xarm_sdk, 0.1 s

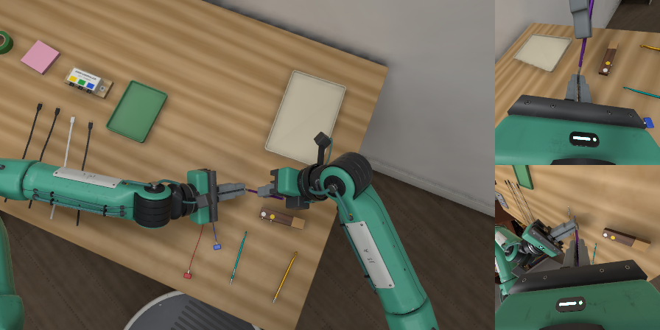R 565 79 130, -33 55 -77, 36 -68 -64, 5. L 549 138 72, 66 -53 -54, -75 -51 -42, 4. Camera 414 23 927, 22 15 -96, 54 -84 0
right.set_servo_cartesian([565.3, 78.7, 130.3, -140.2, 1.3, 29.3])
right.set_gripper_position(39)
left.set_servo_cartesian([549.4, 138.4, 72.3, -141.7, -47.0, -85.8])
left.set_gripper_position(29)

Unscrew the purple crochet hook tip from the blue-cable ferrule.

right.set_servo_cartesian([564.5, 80.1, 132.3, -150.8, -14.3, 51.2])
right.set_gripper_position(1)
left.set_servo_cartesian([548.8, 138.0, 72.2, -141.8, -46.8, -85.8])
left.set_gripper_position(0)
